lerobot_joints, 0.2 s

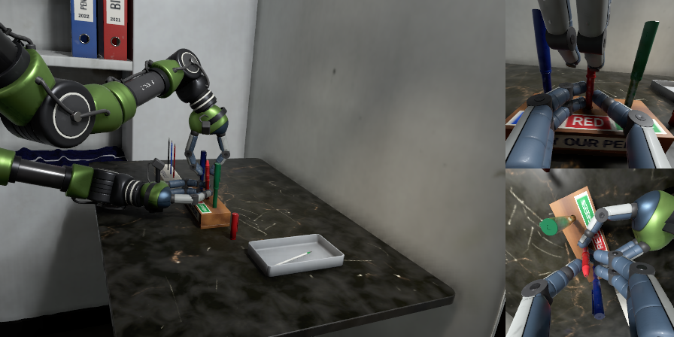R joints -47 38 68 -33 -83 -124, 559 204 872, 0 0 -100, -98 20 0, 13, tips 0 -16 146, 12 14 147, -12 13 147. L joints 6 -16 91 106 -43 -23, 559 198 814, 100 9 0, 9 -100 -1, 4, tips 0 10 145, 12 -11 146, -12 -11 146. Torso joints 570. Base. Camera 347 -709 1161, 33 90 -29, 94 -31 9
{"right_j1.pos": -46.9, "right_j2.pos": 37.7, "right_j3.pos": 68.1, "right_j4.pos": -33.4, "right_j5.pos": -83.3, "right_j6.pos": -124.2, "right_grip.pos": 10, "right_thumb_x.pos": 0.0, "right_thumb_y.pos": -16.5, "right_thumb_z.pos": 146.2, "right_index_x.pos": 11.5, "right_index_y.pos": 13.8, "right_index_z.pos": 147.1, "right_middle_x.pos": -11.5, "right_middle_y.pos": 13.2, "right_middle_z.pos": 146.7, "left_j1.pos": 6.3, "left_j2.pos": -16.2, "left_j3.pos": 90.8, "left_j4.pos": 106.4, "left_j5.pos": -43.5, "left_j6.pos": -23.1, "left_grip.pos": 3, "left_thumb_x.pos": 0.0, "left_thumb_y.pos": 10.5, "left_thumb_z.pos": 145.0, "left_index_x.pos": 11.5, "left_index_y.pos": -11.1, "left_index_z.pos": 146.5, "left_middle_x.pos": -11.5, "left_middle_y.pos": -10.6, "left_middle_z.pos": 146.0, "t1.pos": 570.3, "forward.pos": 0.0, "left.pos": 0.0, "turn_left.pos": 0.0}

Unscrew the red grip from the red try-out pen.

{"right_j1.pos": -46.0, "right_j2.pos": 40.4, "right_j3.pos": 63.3, "right_j4.pos": -33.2, "right_j5.pos": -81.1, "right_j6.pos": -123.9, "right_grip.pos": 9, "right_thumb_x.pos": 0.0, "right_thumb_y.pos": -15.1, "right_thumb_z.pos": 145.8, "right_index_x.pos": 11.5, "right_index_y.pos": 14.5, "right_index_z.pos": 147.1, "right_middle_x.pos": -11.5, "right_middle_y.pos": 13.6, "right_middle_z.pos": 146.9, "left_j1.pos": 6.2, "left_j2.pos": -16.0, "left_j3.pos": 89.9, "left_j4.pos": 107.5, "left_j5.pos": -43.8, "left_j6.pos": -23.7, "left_grip.pos": 0, "left_thumb_x.pos": 0.0, "left_thumb_y.pos": -0.6, "left_thumb_z.pos": 140.3, "left_index_x.pos": 11.5, "left_index_y.pos": -1.7, "left_index_z.pos": 142.6, "left_middle_x.pos": -11.5, "left_middle_y.pos": 1.5, "left_middle_z.pos": 141.0, "t1.pos": 569.9, "forward.pos": 0.0, "left.pos": -0.2, "turn_left.pos": 0.0}
